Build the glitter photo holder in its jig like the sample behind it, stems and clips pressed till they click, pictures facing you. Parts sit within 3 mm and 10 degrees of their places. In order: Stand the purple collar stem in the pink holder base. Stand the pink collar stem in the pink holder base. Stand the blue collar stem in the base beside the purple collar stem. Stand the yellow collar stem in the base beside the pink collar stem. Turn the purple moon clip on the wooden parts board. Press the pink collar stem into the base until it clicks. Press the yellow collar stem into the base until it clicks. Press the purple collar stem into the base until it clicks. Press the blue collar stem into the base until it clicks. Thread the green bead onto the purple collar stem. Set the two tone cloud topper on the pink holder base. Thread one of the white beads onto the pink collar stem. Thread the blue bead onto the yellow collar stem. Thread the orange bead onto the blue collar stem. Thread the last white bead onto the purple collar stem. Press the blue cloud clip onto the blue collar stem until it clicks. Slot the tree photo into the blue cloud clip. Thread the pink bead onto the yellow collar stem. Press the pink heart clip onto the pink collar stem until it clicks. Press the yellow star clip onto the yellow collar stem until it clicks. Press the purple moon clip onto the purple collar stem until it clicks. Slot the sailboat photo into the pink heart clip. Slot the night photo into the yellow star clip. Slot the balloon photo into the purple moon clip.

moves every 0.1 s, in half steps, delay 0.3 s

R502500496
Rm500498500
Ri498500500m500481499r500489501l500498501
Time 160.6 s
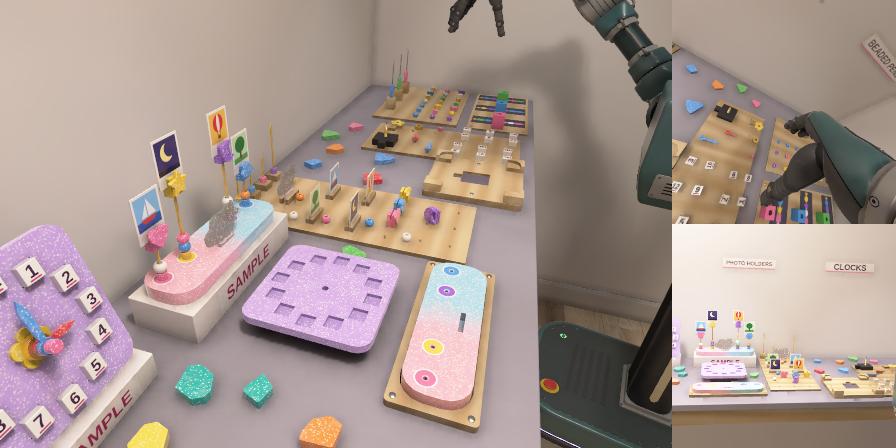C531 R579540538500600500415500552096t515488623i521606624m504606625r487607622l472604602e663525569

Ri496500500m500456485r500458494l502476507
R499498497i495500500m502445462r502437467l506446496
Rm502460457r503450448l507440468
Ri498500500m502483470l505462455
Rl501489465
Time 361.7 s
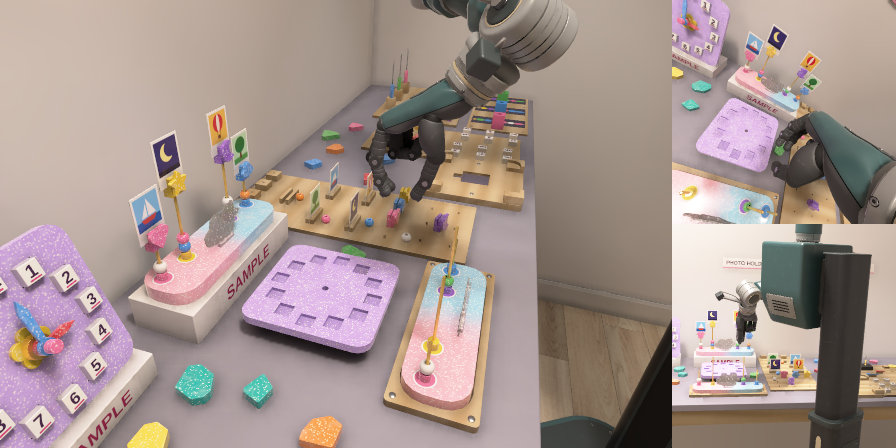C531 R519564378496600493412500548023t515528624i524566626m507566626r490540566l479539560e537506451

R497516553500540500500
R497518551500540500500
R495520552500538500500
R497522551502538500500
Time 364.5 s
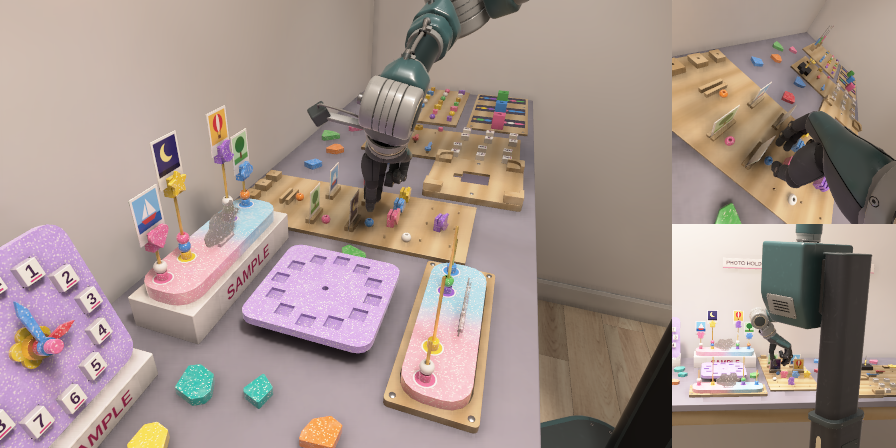C531 R513594423494600500516501599023t515528624i524566626m507566626r490540566l479539560e550519465

R500528498
R502516500
R504506499
R502502500i500501500
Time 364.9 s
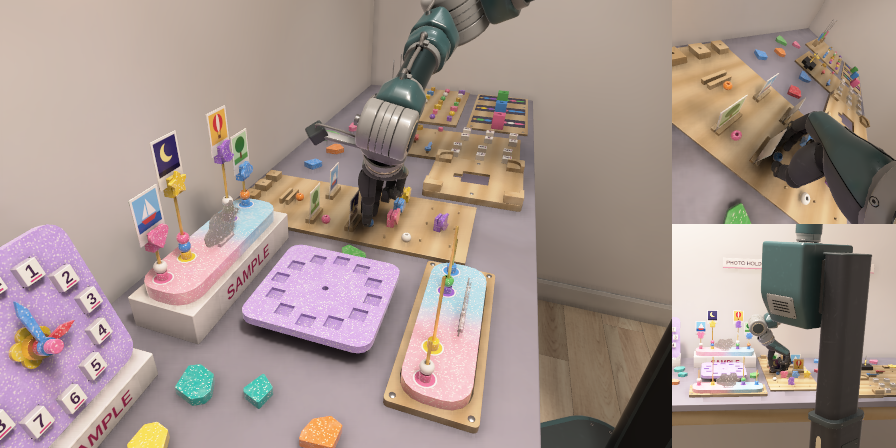C531 R512601423493600501517500599023t515528624i524566626m507566626r490540566l479539560e549521463

hold
hold
Ri500498500m500498500
Rt500504501i500495500m500494500
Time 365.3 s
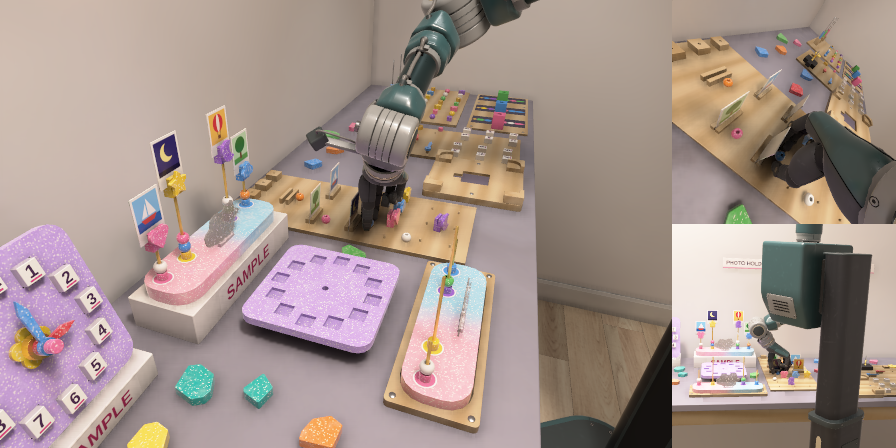C531 R512603423493600501517501599023t515528624i524565626m507566626r490540566l479539560e549522462

Ri500494500
Rt500504500i500494500m500494500
Rt500506500i500494500m500494500
Rt500506500i500494500m500494500
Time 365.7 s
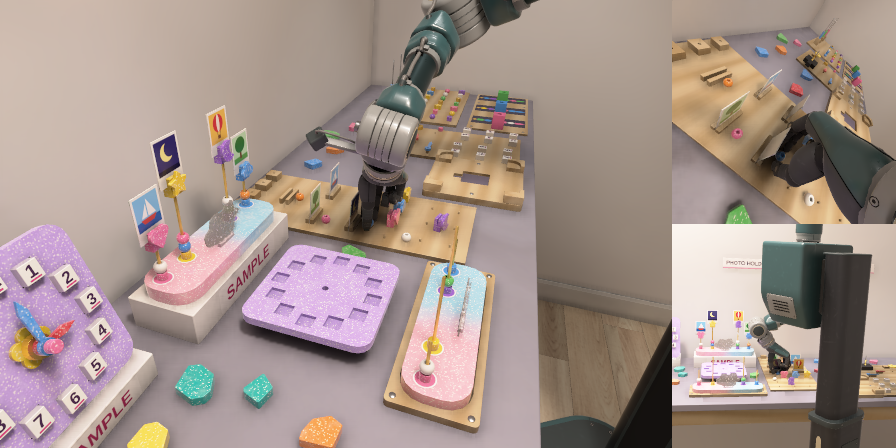C531 R512603423493600501517501599018t515530625i524562626m507562626r490540566l479539560e549522462

Rt499501499i500494499m499499499
Rt500505498i500498499m499497498
Rt500509497i499498499m499495497r500500499l500500498
Rt501512497m500493498r500500497l501500497
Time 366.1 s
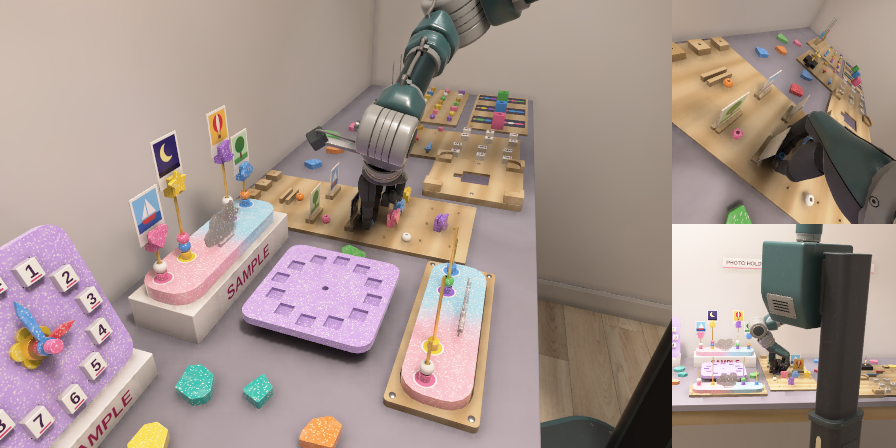C531 R512603423493600501517501599009t516533626i524555626m507558627r490540566l479539560e549522462

Ri499498499
Rt500508498r500500497l501501497
Rt499506498i500499499m500494497r500500497
Rl500500498
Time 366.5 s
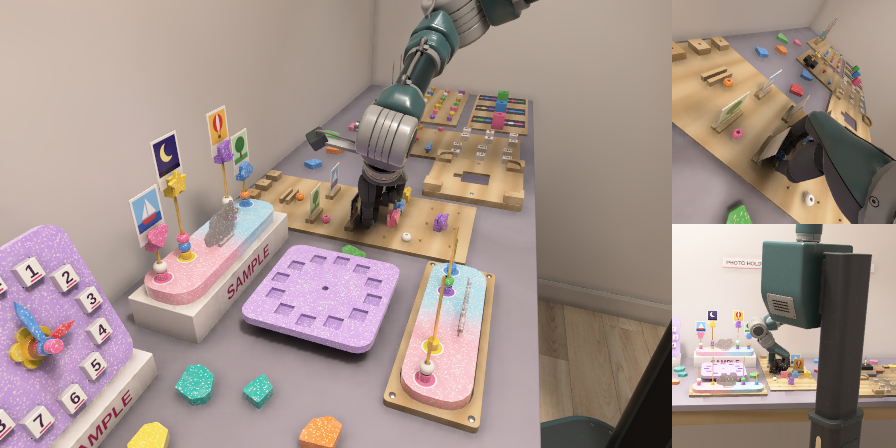C531 R512603423493600501517501599007t516534624i524554625m506558626r490540564l479539558e549522462

Ri500499500r500501497l500500498
Rt500508498l500501498
R504494497
R504488497
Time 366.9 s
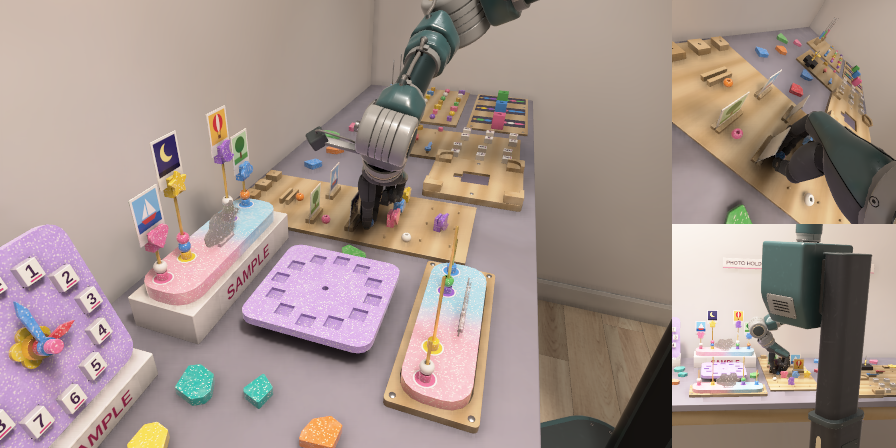C531 R512603423493600501517501599007t516534625i524553625m507558626r490540561l479540555e549522462

R502480498
R502470498
R505456481500492500500
R509444458500480500500
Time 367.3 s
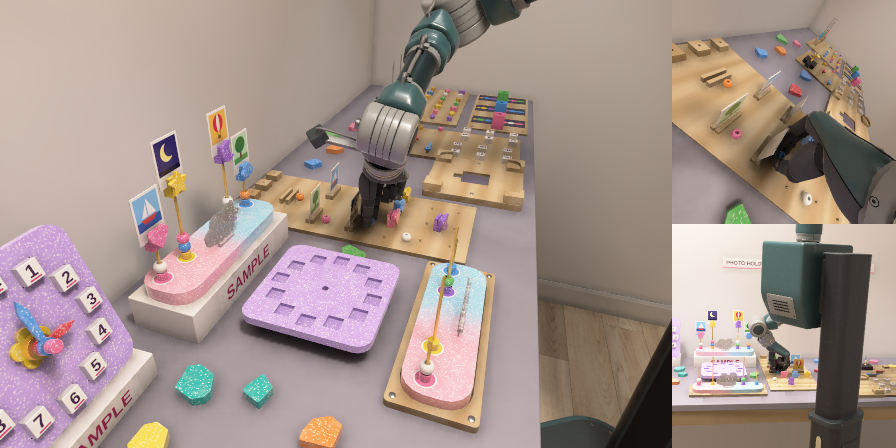C531 R512602423493600501517501599007t516534625i524553625m507558626r490541559l479541553e549522462

R515444432500472500500
R517448414502466500500e471490462
R520454405502464500500e467492449
R520458403502462500500e468494445
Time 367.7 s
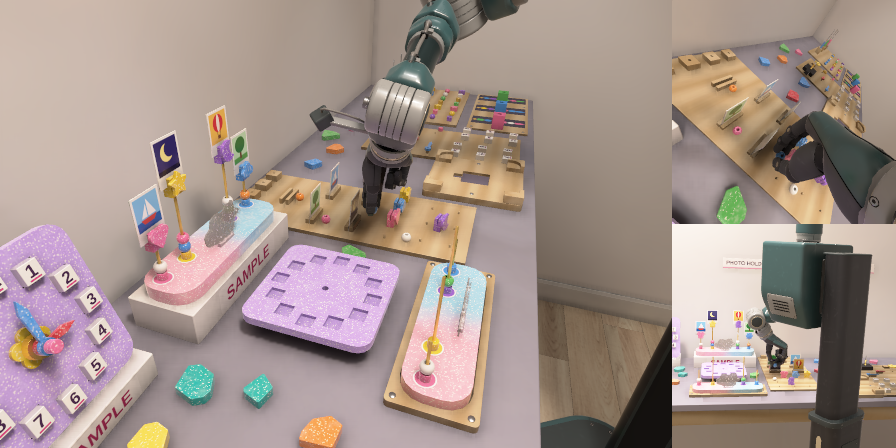C531 R513592417493600500507501600007t516534625i524553625m507558626r490541559l479541553e548520463

R522462403500462500500e469492440
R522466403500464500500e466484435
R522466403500464502500e465476429
R521468403500462502500e469474426
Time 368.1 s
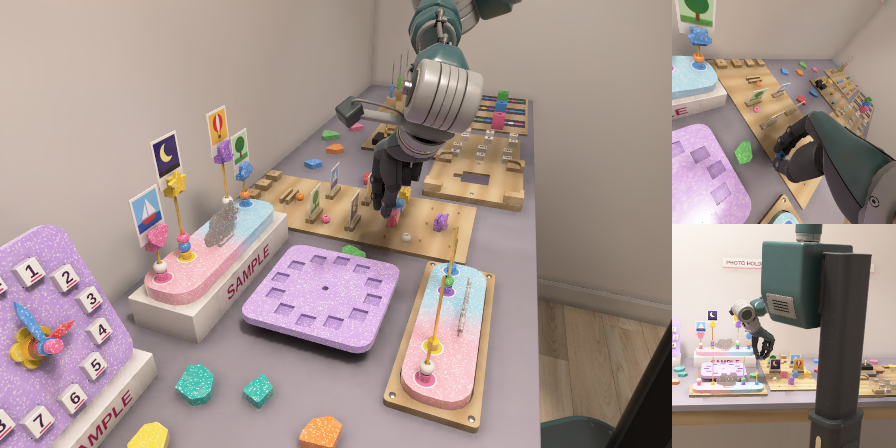C531 R517582398493600499481500598007t516534625i524553625m507558626r490541559l479541553e542518453

R521470401500462500500e470466424
R521472401500464498500e469446418
R520474403500464500500e473436415
R518474407500464500500e481432414
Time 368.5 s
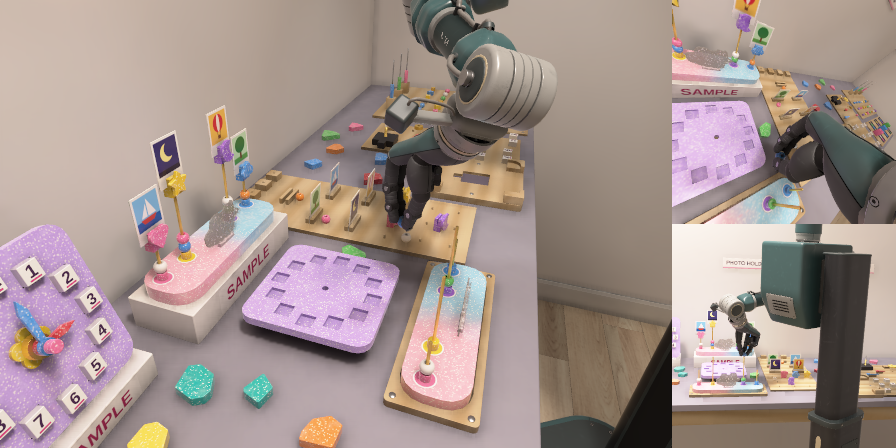C531 R521576377493600497455499589007t516534625i524553625m507558626r490541559l479541553e535514438

R518480418500468500500e491452424
R515484432500474500500e497474448
R514490451500482500500e501492461
R510494462500486500500
